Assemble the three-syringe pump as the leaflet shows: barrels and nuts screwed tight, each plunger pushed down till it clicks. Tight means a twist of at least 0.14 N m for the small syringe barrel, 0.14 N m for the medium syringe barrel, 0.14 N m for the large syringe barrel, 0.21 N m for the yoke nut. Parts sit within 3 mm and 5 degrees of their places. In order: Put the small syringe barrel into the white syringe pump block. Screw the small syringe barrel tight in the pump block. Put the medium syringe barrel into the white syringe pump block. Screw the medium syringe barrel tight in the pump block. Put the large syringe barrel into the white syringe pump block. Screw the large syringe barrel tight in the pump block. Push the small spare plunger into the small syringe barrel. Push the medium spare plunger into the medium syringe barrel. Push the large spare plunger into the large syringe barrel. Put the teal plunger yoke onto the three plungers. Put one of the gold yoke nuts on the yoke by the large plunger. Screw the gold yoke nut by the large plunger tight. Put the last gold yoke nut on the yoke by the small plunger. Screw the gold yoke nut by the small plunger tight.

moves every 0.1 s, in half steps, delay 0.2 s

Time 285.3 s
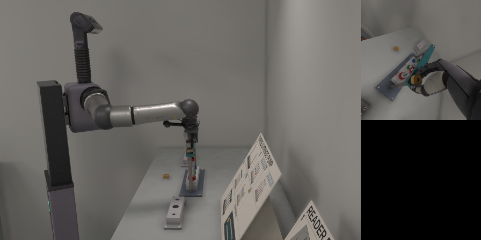C512 R506600594500600499522501598021t512522605i520557605m505557605r492534553e430560567

R499498504501640498500r500500498
R499498504500636497500
R499498504500632497500r500500498e487490497
R499498504500632497500
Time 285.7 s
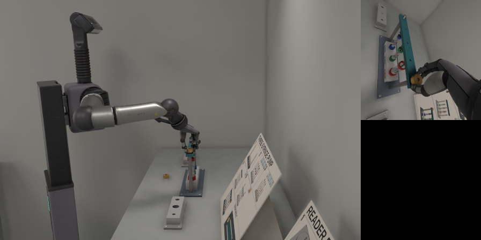C512 R505601594498600499586502551021t512523604i520557605m505556605r492534551e415559564

R499498504500636497500
R500498503498640496500t504513497r500501498
R502498504497644497500
R502496504497642497500t503511498i499494499m500494498r500501499
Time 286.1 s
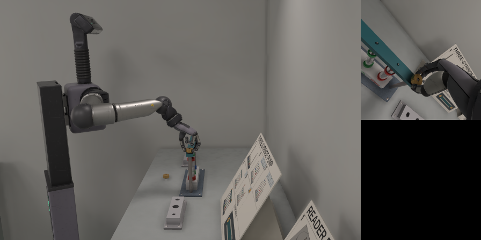C512 R505601594498600500598502478021t512523604i520557605m505556605r492534549e416557564

R502496504497626497500t500504499i500498499m500498499r500500501
R500496503496600499500t499500500i500501500m500501500r500499501
R500498503496564499500t500499499i500502500m500502500r500499501
R500498503497534500500t501498500i500504500m500503500
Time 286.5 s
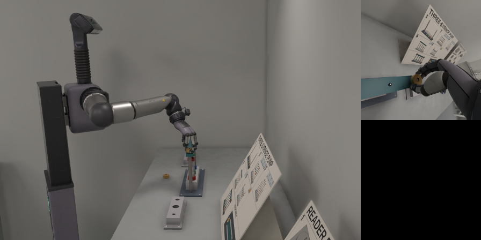C512 R505601594499600501554502416022t512522605i520557605m505556605r492535548e432558568

R499498502t501498500m500503500
Ri500501500
Rt500498500r500500502
Rr500500504
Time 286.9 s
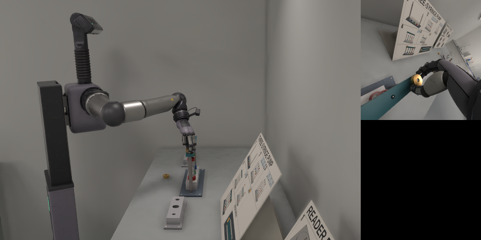C512 R506600594500600500528500404028t512520605i520560605m505560605r492534549e439558570

R500498503498490499500r500500505
R500498503500468500500i500501500r500500504
R499500502500436500500r500500503
R497500500500402500500
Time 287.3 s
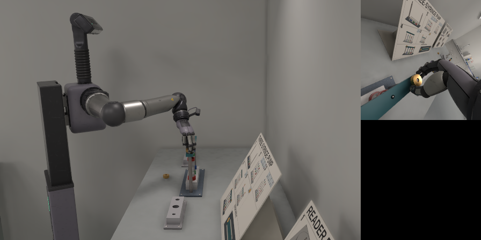C512 R506600594500600500529500404030t512518604i520560605m505561605r492534552e439558570

R497498500501378498500e396496468
R497496500501364498500
R497496503501360498500
R500498503500362497500
